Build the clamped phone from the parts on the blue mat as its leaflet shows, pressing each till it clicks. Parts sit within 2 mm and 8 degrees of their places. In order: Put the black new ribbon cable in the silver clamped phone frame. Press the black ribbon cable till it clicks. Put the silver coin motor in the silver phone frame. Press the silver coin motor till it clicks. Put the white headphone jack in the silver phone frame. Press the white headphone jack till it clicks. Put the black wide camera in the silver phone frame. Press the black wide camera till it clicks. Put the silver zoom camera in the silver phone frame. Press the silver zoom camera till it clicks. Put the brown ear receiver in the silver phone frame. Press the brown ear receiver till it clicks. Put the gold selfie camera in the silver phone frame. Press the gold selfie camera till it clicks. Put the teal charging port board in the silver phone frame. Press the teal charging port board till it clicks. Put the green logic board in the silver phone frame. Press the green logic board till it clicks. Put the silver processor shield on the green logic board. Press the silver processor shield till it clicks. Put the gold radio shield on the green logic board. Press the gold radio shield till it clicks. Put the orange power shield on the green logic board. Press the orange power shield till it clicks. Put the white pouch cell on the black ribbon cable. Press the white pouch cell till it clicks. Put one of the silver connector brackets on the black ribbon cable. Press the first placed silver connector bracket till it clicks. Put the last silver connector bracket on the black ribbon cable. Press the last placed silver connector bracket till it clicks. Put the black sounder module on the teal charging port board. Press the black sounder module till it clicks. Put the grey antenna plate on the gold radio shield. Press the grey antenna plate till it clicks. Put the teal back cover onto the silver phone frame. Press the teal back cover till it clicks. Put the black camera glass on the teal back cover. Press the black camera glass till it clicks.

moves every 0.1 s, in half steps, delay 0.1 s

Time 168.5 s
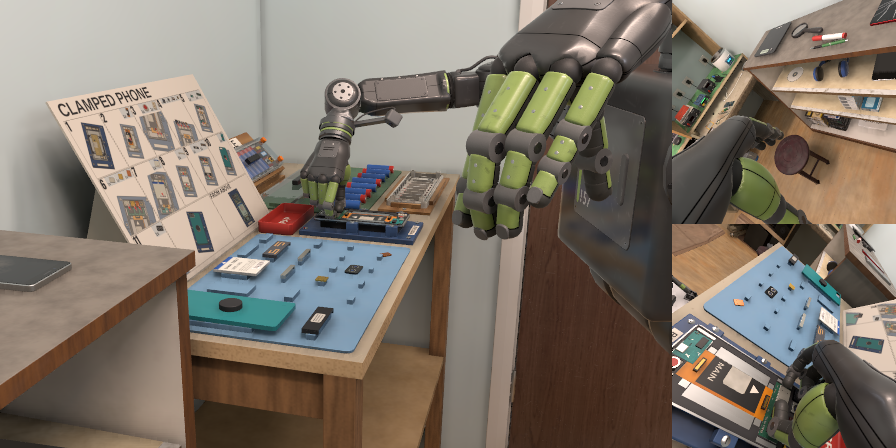C517 R501590560500600500471500404007t518531607i518561608m506545564r490542558l478541552e578535585 L533527358500600501581500558096t515512623i521394624m504394625r487393622l472396602e592518320

hold
hold
R499498498t500499500i499502500
R499496498i499503500
R499492498i499503501
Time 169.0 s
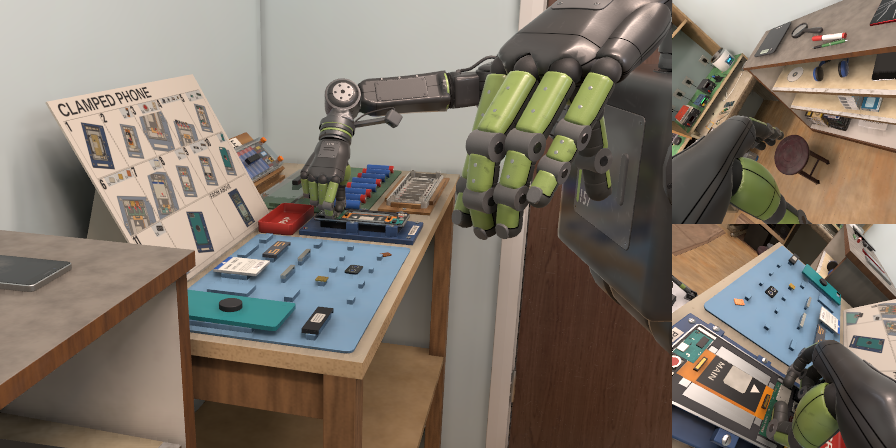C517 R501590560500600500471500404010t518529606i518563608m506545564r490542558l478541552e578535585 L532527358500600501581500558096t515512623i521394624m504394625r487393622l472396602e592518320

R497492499m500500502r500499502l500500501
R496494500t500501500m500499505r500498503l501498503
Ri500499499m500500506r501497504l501497503
R499498498m500500506r501498503l501498503
Rm500500505r500500502
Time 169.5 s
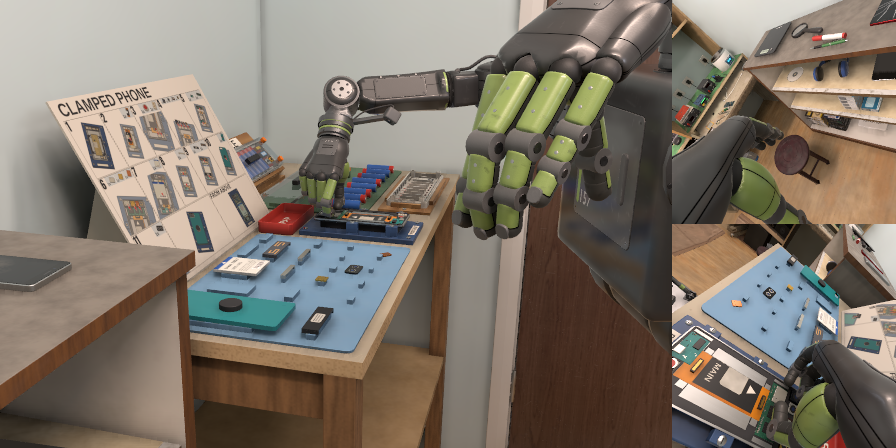C517 R501589560500600500471500404010t518529606i517565608m506544569r490539561l479538555e577534585 L532527358500600501581500558096t515512623i521394624m504394625r487393622l472396602e592518320

Rr500500502l500500502
Rt500504500i501495500m500500502r500501504l500501503
Rl500501503
Rt499504500i500495500m500500501
Ri500495500
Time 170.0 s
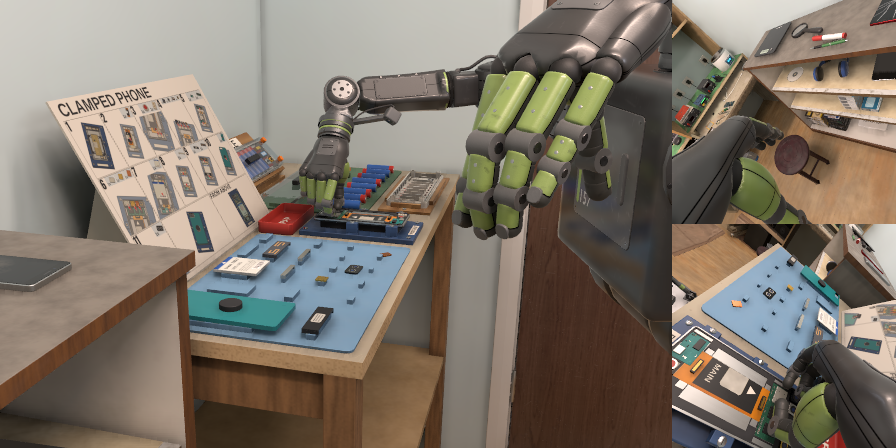C517 R501589560500600500471500404004t518533606i518560608m506544574r491540566l479539559e578534585 L532527358500600501581500558096t515512623i521394624m504394625r487393622l472396602e592518320

Rt500502500i501495500
Rt500498500i501495500
Rt500496500i500495500
Rt500499500i500499500
Rt500503499i500498499m500500499r500500499l500500499
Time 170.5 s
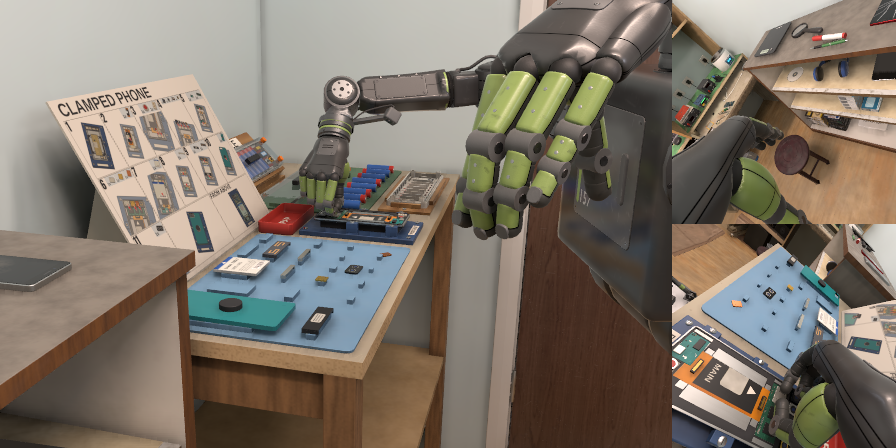C517 R501589560500600500471500404002t517532606i519553608m506544574r491540566l479539560e578534585 L532527358500600501581500558096t515512623i521394624m504394625r487393622l472396602e592518320

Rt500504500i500497500m500500501r499500500l501500500
Rt500505500m500500501
Rt500504500m500500501l500500501
Rt500504500
Rt500504500
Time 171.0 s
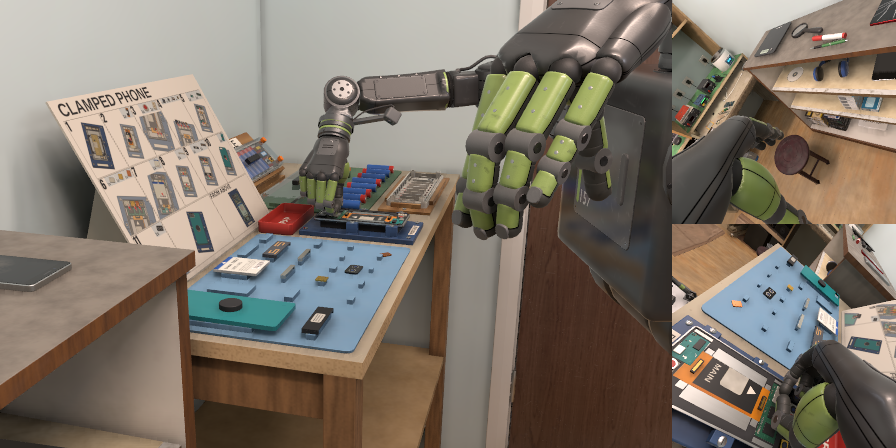C517 R501589560500600500471500404000t517538606i519551608m506543575r490540566l479539560e578534585 L532527358500600501581500558096t515512623i521394624m504394625r487393622l472396602e592518320

R500500500t500504500
R500502500t500501499i500498498
R500506500t501502498i501497497m500500498r500500498l501500498
R500510500i501497498m500500497r500500497l501500497
R500514500t501503498i501496498m500500497
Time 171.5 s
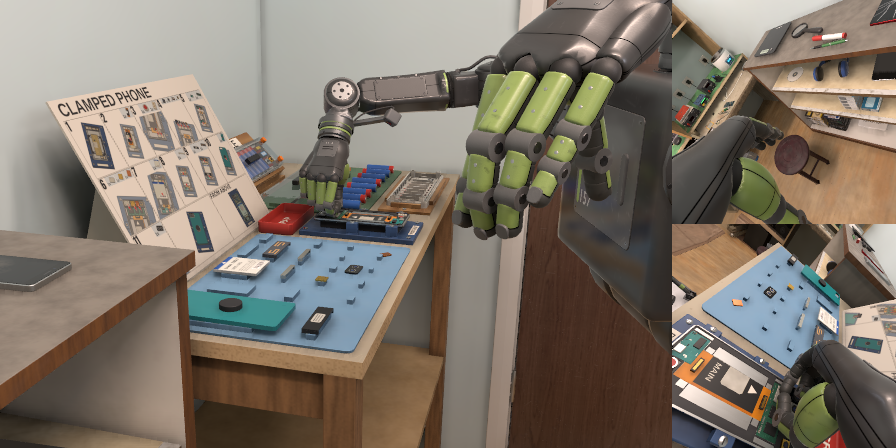C517 R501590560500600500471500404000t517540606i519551607m507543574r490540565l479539559e578534585 L533527358500600501581500558096t515512623i521394624m504394625r487393622l472396602e592518320

R500518500500500500500t501506497i501494497m500500497r500500497l500500497
R503518501t501508497i501493497m500500497r500500497
R503518503m500500497l501501498
R502514504t501508497m500500497r500501497l501501498
R502508504m500500497l501501498
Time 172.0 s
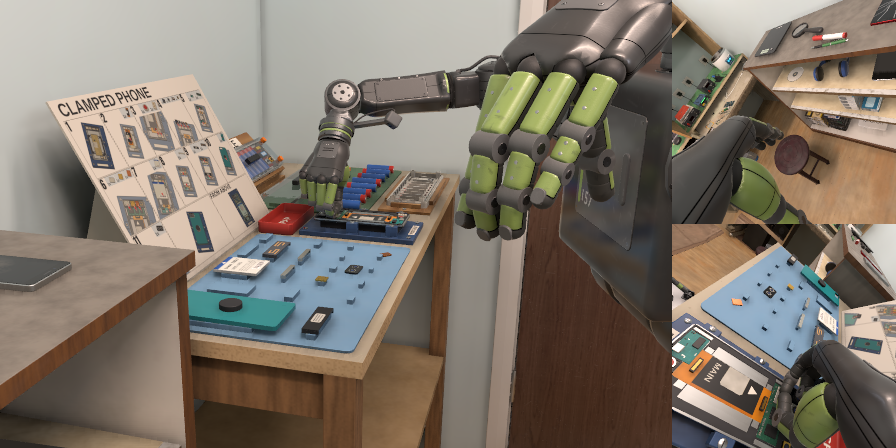C517 R501590560499600500471499404000t518540605i520550606m507544569r490540561l479540555e577535585 L533527358500600501581500558096t515512623i521394624m504394625r487393622l472396602e592518320

R502498504m500500497r500501497l500500498
R502488504m500500497l500500498
R501486502m500500497r500501498l500501498
R499490498m500501498
Rm500501498r500501499l500501499
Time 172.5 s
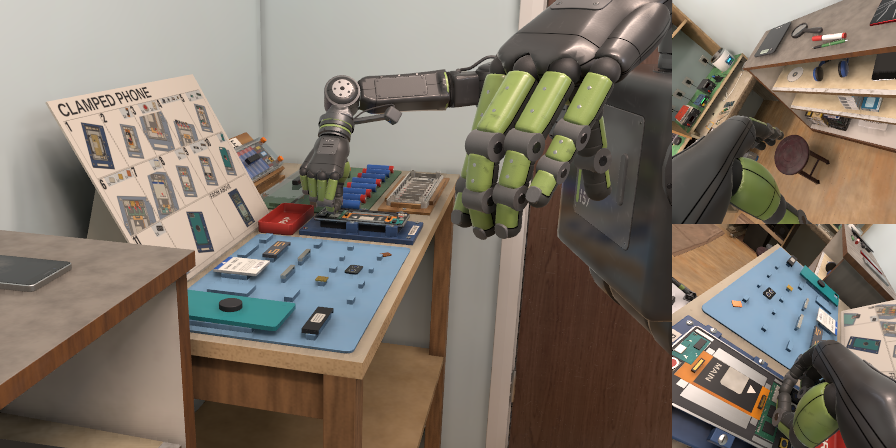C517 R501588560500600500471500404000t518540606i519550607m507544564r490541557l478541552e578535585 L532527358500600501581500558096t515512623i521394624m504394625r487393622l472396602e592518320

Rr500501499
Rr500501499
R501488497t501506497i501495497m500500501r500501500
R499470494t500499499i500503499m500499505r500498502l501499503
R499464472t500492500i499512500m500499510r500498507l501498507
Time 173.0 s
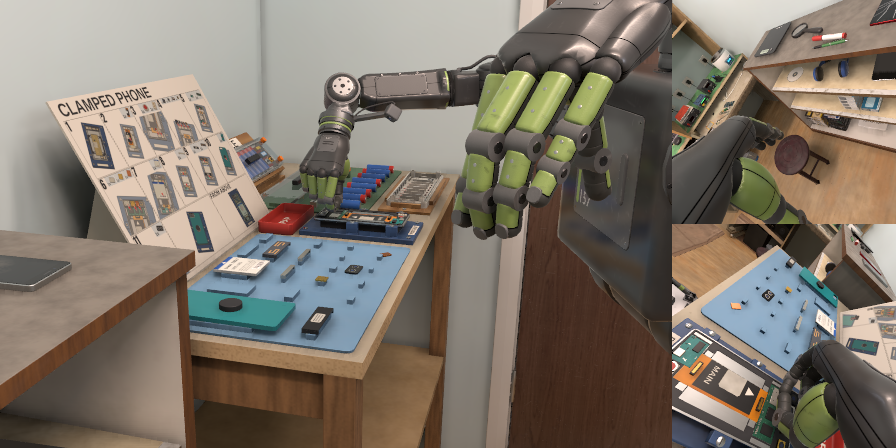C517 R501587560500600500471500404000t518540606i519550607m507545563r490542556l478542551e578534585 L532527358500600501581500558096t515512623i521394624m504394625r487393622l472396602e592518320

R496468439t500489502i498514501m499500507r500498508l500498505
R493478407t500491501m499500506
R491490388500502500500t500496500m500500502r500501503l500500502
R491498378m500500502r500500502e464484492 Le498500501
R492500375500502500500m500500501e453478487
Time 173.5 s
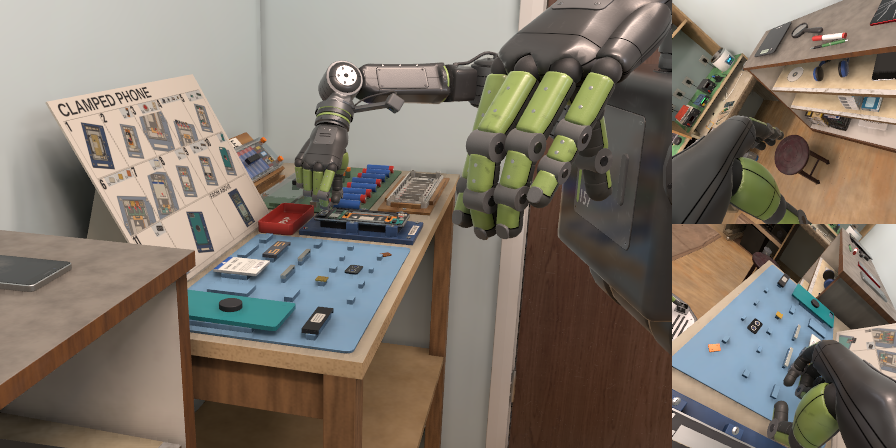C517 R499581538500600500470500405009t517530606i518564608m506544573r490540565l478539558e575533585 L533527358500600501581500558096t515512623i521394624m504394625r487393622l472396602e592518320

R491498378l500500501e445476482
R492500379m500500501
R493500386498502501500
R495504396
R495516417
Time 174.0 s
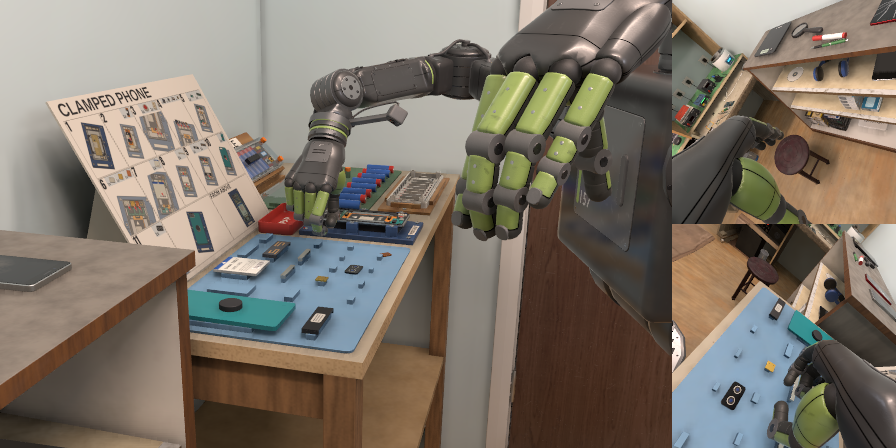C517 R497581506500600501469500405010t517530606i517565608m506543574r490540566l478540559e559527579 L532527358500600501581500558096t515512623i521394624m504394625r487393622l472396602e592518320

R497530442t500501500
R497536467
R499532487
R500522500
Re499494498
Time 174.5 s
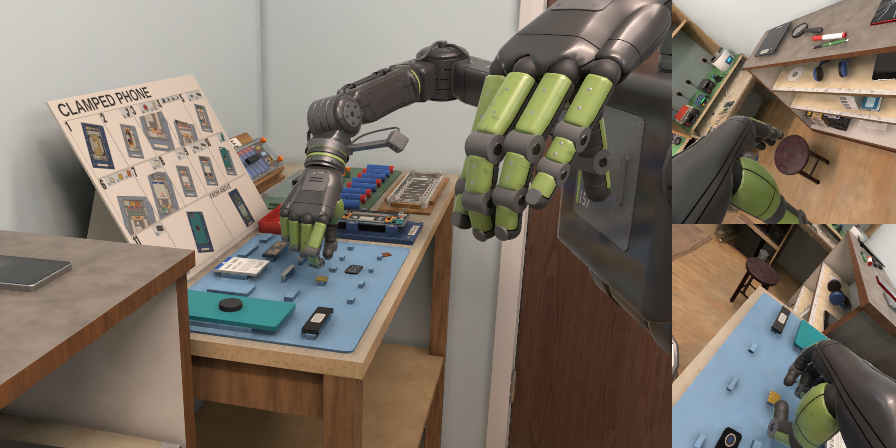C517 R496589494500600500469500405009t518530606i517565608m506543574r490540566l478540559e549527574 L532527358500600501581500558096t515512623i521394624m504394625r487393622l472396602e592518320

R501500502
hold
hold
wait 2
R502500504
hold
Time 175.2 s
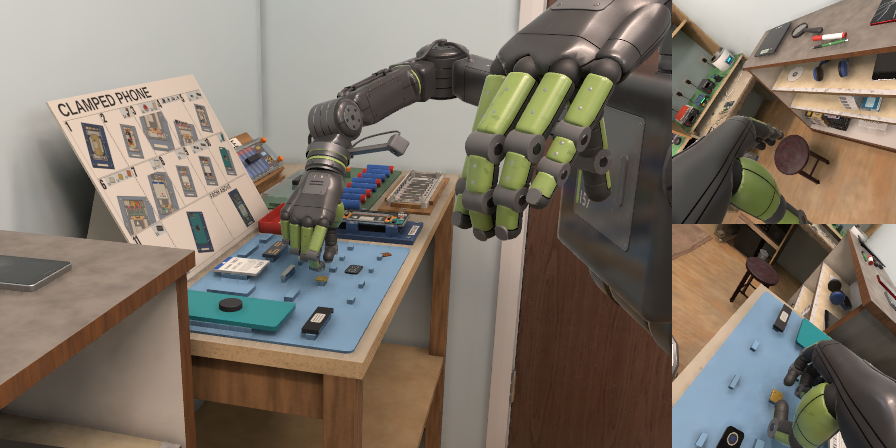C517 R496590494499600500469500405009t518530606i517565608m506543574r490540566l478540559e549526574 L532527358500600501581500558096t515512623i521394624m504394625r487393622l472396602e592518320

hold
hold
R498506496
R497514493
R498518494
R498516496
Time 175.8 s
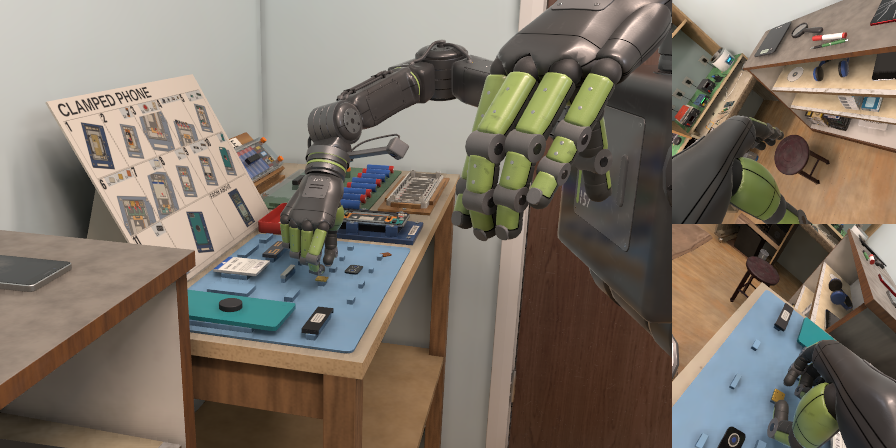C517 R496591494500600500469500405009t518530606i517565608m506543574r490540566l478540559e548527573 L532527358500600501581500558096t515512623i521394624m504394625r487393622l472396602e592518320

R499512498
R500506500
hold
R500500500
hold
hold
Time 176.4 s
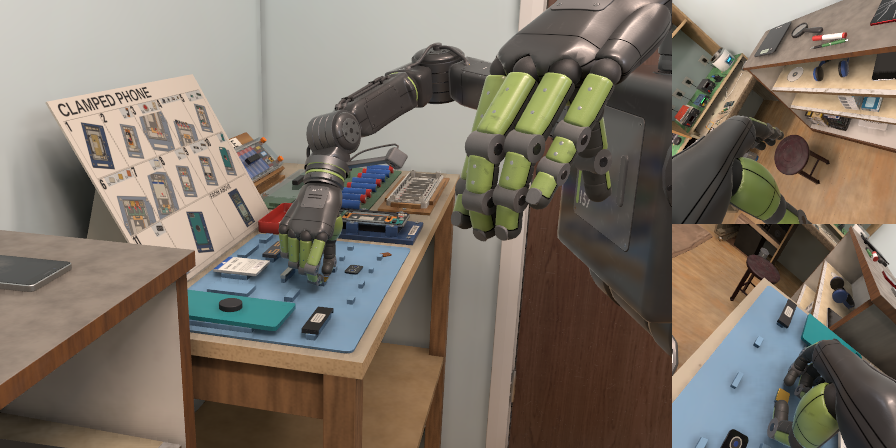C517 R496594493499600500469500405009t518530606i517565608m506543574r490540566l478540559e547528573 L532527358500600501581500558096t515512623i521394624m504394625r487393622l472396602e592518320

hold
R503500501t500504500i501496500
hold
Ri500495500
Rt500502500i500496500
Ri500495500
Rt500498500i500499499
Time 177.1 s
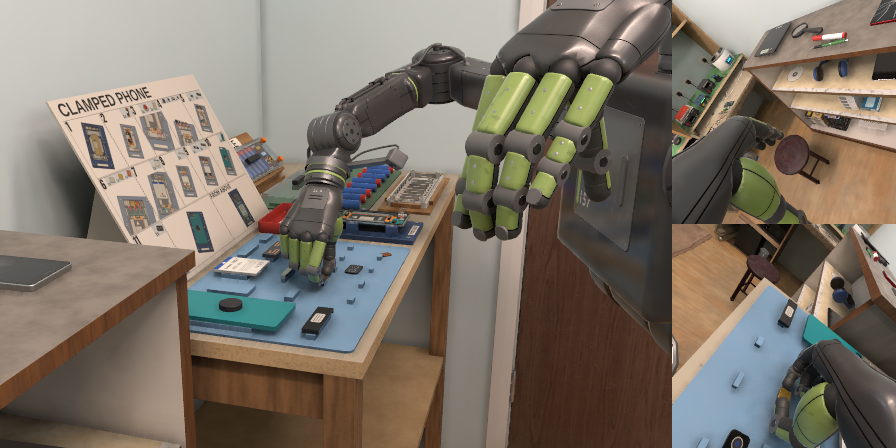C517 R496594493499600500469500405003t518534606i518560608m506544574r490540566l478540559e547528573 L532527358500600501581500558096t515512623i521394624m504394625r487393622l472396602e592518320

Rt500501498i501497497m500500498r500501498l501500499
R501498502i501497497m500500497r500500497l501500497
R501480502t501503498i501496498m500500497
R502460504m500500497r500500497
R502444519m500500497r500500497l500500498
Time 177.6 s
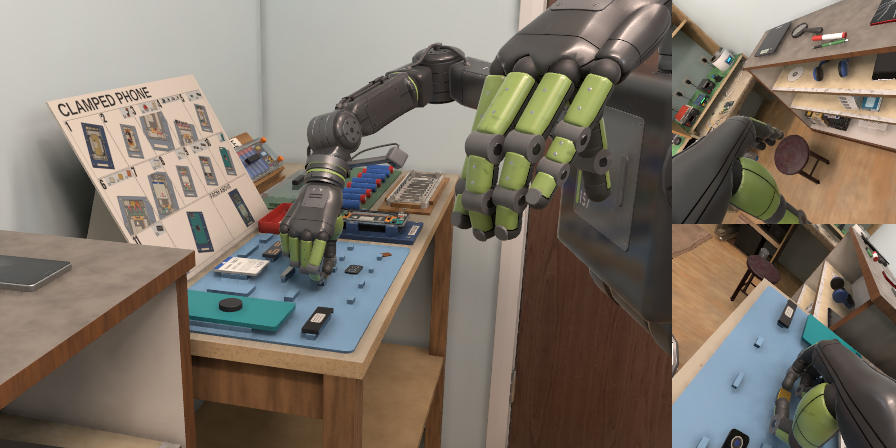C517 R496593493499600500469500405003t518533606i519559607m506544572r490540564l479540557e548528573 L532527358500600501581500558096t515512623i521394624m504394625r487393622l472396602e592518320

R504436540m500500497l500500498
R508454575t499503499m500500497r500500497l500501498
R510478605
R510492620m500500497l500501498
R511498622t500503498r499501499e569514525
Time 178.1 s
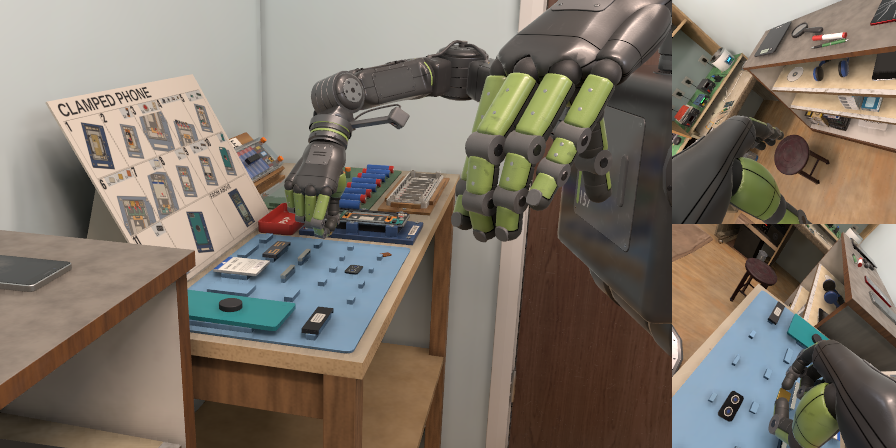C517 R497581509499600500469500405003t518533607i519559607m506544567r491540559l479540554e560528580 L532527358500600501581500558096t515512623i521394624m504394625r487393622l472396602e592518320

R512500621
R512498619
R512500619i500496499m500501499r500501499
R510500615
R508502605
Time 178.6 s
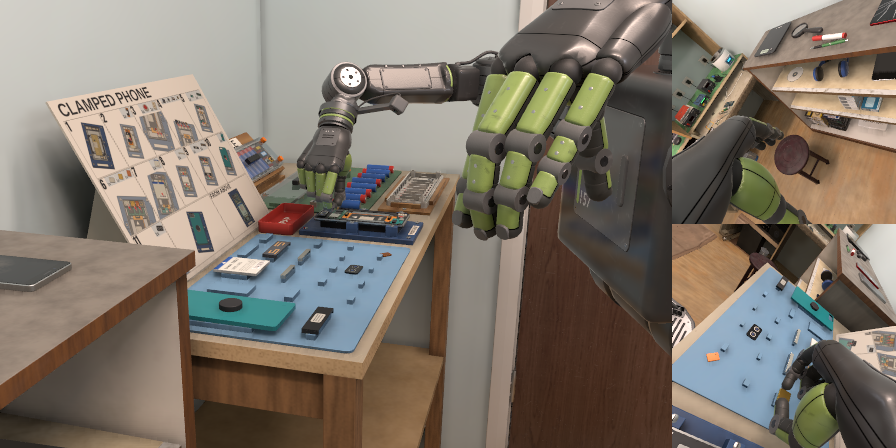C517 R501581542499600499469499405003t518533607i518559608m506544565r490541558l478541553e577533585 L533527358500600501581500558096t515512623i521394624m504394625r487393622l472396602e592518320

R506506591
R506518569
R503530547
R501532523
R499526507
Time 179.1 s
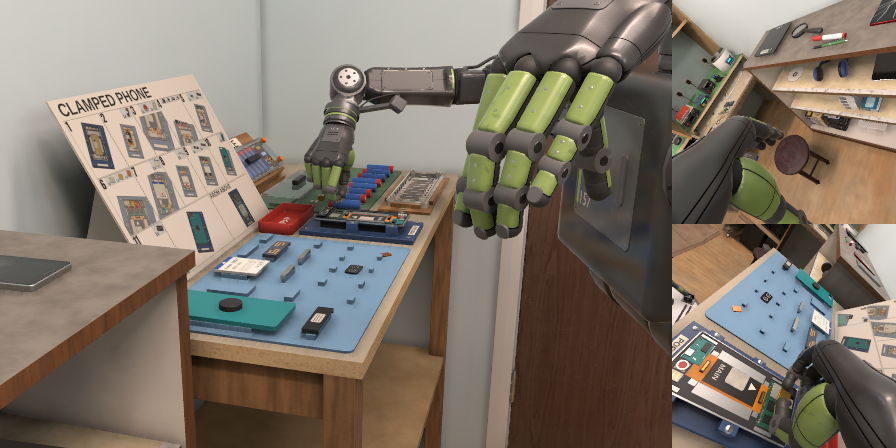C517 R503585564500600499469499405004t518533606i518559608m506545564r490541558l478541552e580535586 L533527358500600501581500558096t515512623i521394624m504394625r487393622l472396602e592518320

R500514500
hold
hold
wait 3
R498498496
hold
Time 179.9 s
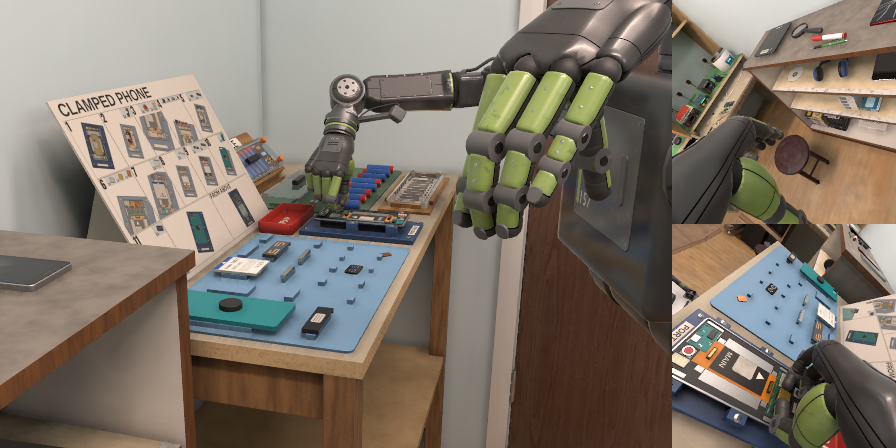C517 R503589565500600500469500405004t518533606i518559608m506545564r490541558l478541552e580535586 L532527358500600501581500558096t515512623i521394624m504394625r487393622l472396602e592518320

hold
hold
R499502498
R499504498
R500504500
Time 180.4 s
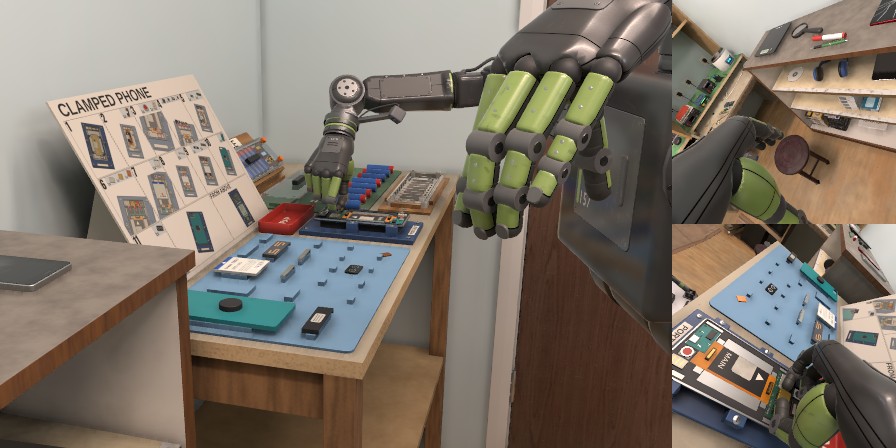C517 R503589565500600500469500405004t518533606i518559608m506545564r490541558l478541552e580535586 L533527358500600501581500558096t515512623i521394624m504394625r487393622l472396602e592518320

R500504500
hold
hold
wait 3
R502502499
hold
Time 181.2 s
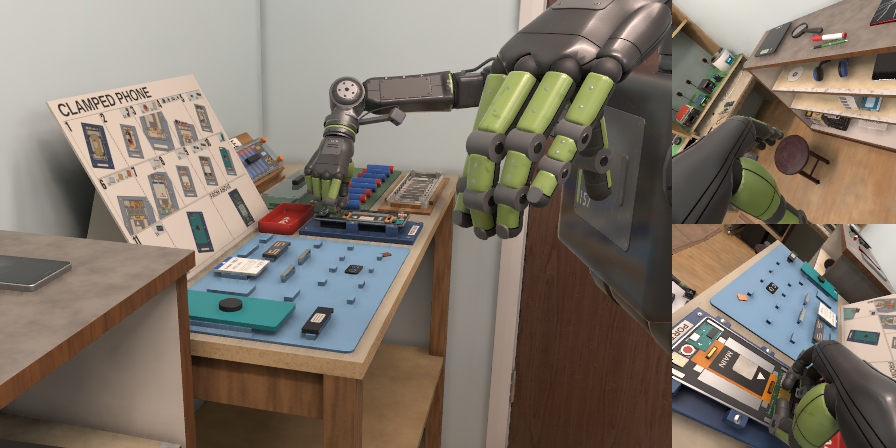C517 R503590565500600500469500405004t518533606i518559608m506545564r490541558l478541552e580535586 L533527358500600501581500558096t515512623i521394624m504394625r487393622l472396602e592518320

hold
Rt500501499i500498499
Rt500501500i500499500
Rt500498500i500502500
hold
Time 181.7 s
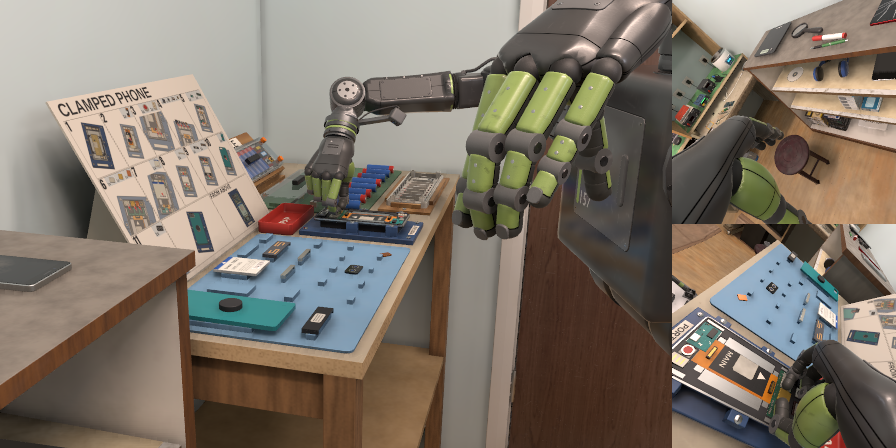C517 R503590565500600500469500405004t518533606i518559608m506545564r490541558l478541552e580535586 L532527358500600501581500558096t515512623i521394624m504394625r487393622l472396602e592518320

Rt500498500
Rt500501500
Rt500501500i500502501
R499496498i499502501
R497494499
R494494501
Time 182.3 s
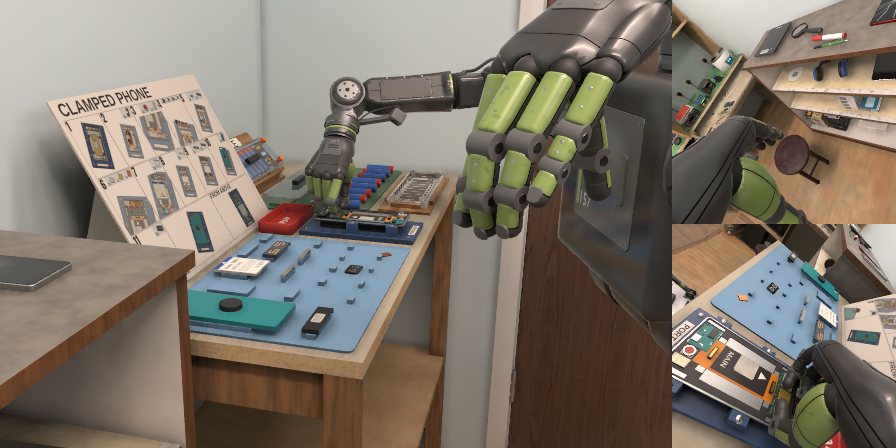C517 R503590565500600500469500405006t518532606i518561608m506545564r490541558l478541552e580535586 L532527358500600501581500558096t515512623i521394624m504394625r487393622l472396602e592518320

Ri500501500m500499504r500500503l500499502
Rm500500506r500500504l501498503
Rm500500506r500499503l500499505
Rm500500506r500500502
Rm500499504r500500502l500500503
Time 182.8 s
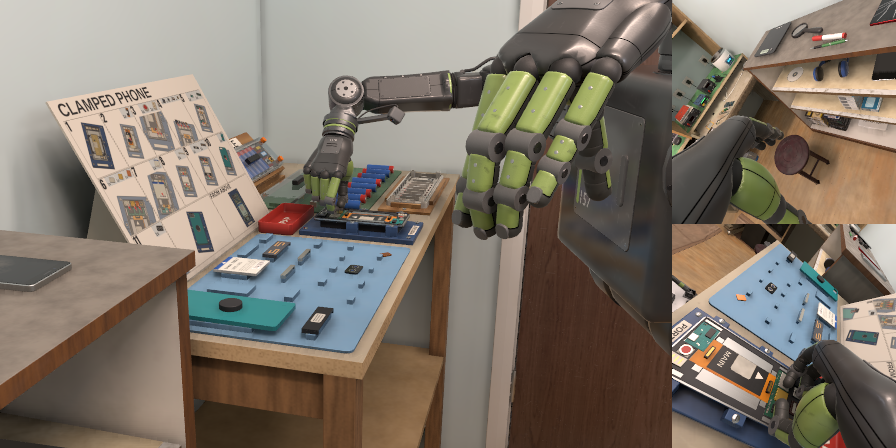C517 R503589565500600500469500405006t518532606i518562608m506544570r490541562l478539556e580535586 L532527358500600501581500558096t515512623i521394624m504394625r487393622l472396602e592518320

Rt500505500i501494499m500500503r500499504l501500503
R498498501r500499504
Rm500500501
Ri501495500
Ri500496500
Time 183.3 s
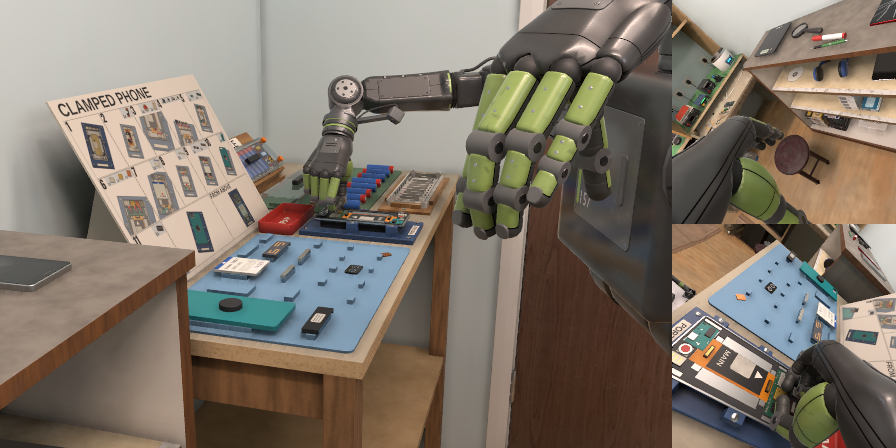C517 R502589565500600500469500405000t518537606i519557607m506544574r490540566l479539560e580535586 L532527358500600501581500558096t515512623i521394624m504394625r487393622l472396602e592518320

Rt500496500i500496500
Rt500499499i500499499
Rt500503498i500497498m500500498r500500498l500500498
Rt500504500i500498500m499500500r500501500l500500499
Rt500504501m500500501r500500501
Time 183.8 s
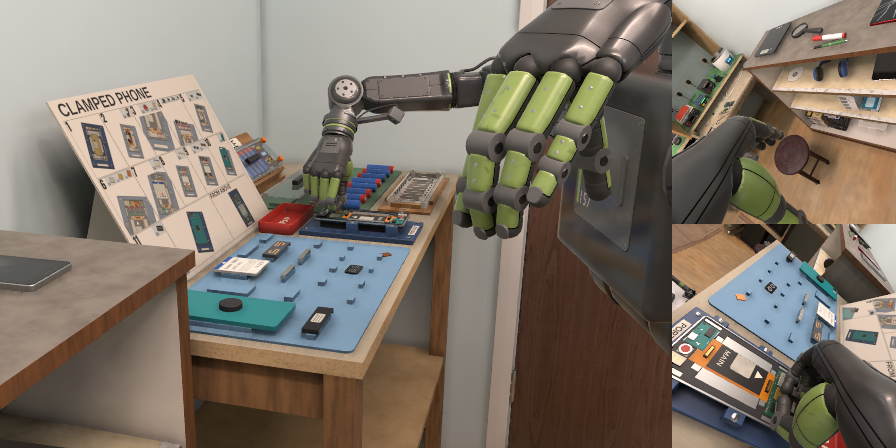C517 R502589565500600500469500405000t518537605i519552607m506543573r490540565l479539559e580535586 L532527358500600501581500558096t515512623i521394624m504394625r487393622l472396602e592518320

Rt500503501r500500501l500500501
R499500498t500504500
R499504498t500501499i500498499m500501500
R500510500t500502498i501497498m500500498r500500498l500500498
R502514499t500503498i501496498m500500497r500500497
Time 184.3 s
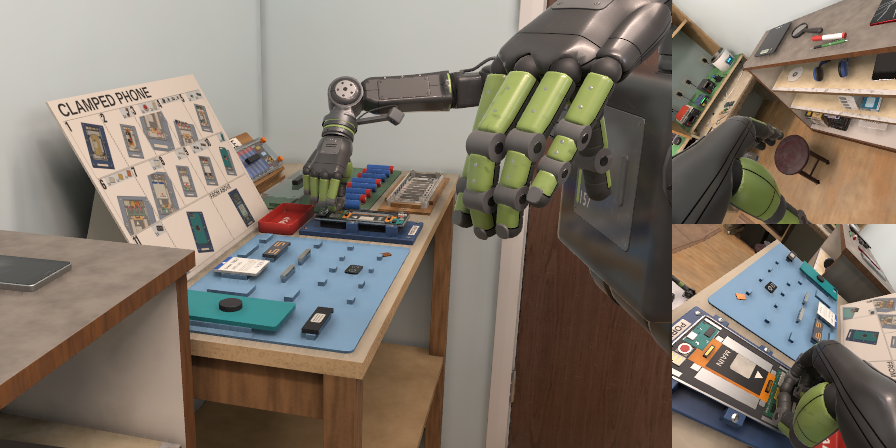C517 R502590565500600500469500405000t518540606i519552608m507543574r490540566l479539560e579535586 L533527358500600501581500558096t515512623i521394624m504394625r487393622l472396602e592518320

R502518499t501506497i501493497m500500497r500500497l501500497
R503518501t501507497i501493497m500500497r500500497
Rm500500497r500500497l501501498
R502514504m500500497r500500497l501500498
R502506504m500500497r500500497l500500498
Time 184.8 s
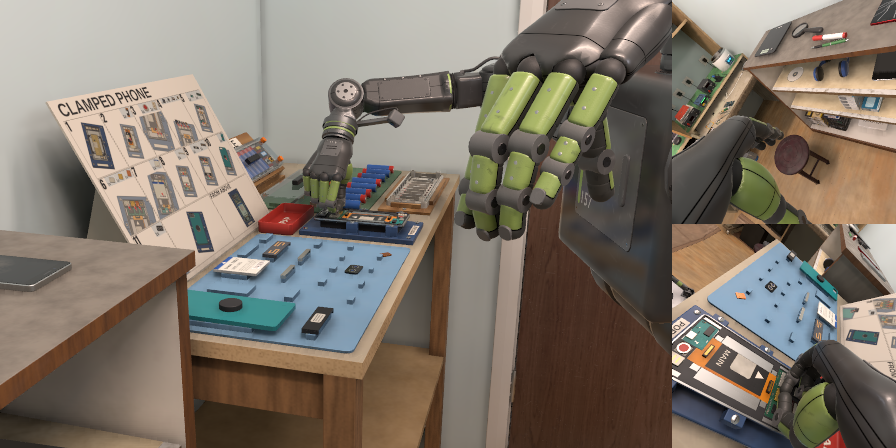C517 R502590565499600500469499405000t517540605i520551606m507543569r490540562l479540556e579535586 L533527357500600501581500558096t515512623i521394624m504394625r487393622l472396602e592518320

R502498504m500500497r500500497l500500498
R501488502m500500497l500500498
R501484502t501507496m500500497r500501498l500501498
Ri501493496l500501498
R501496497m500501498r500501498
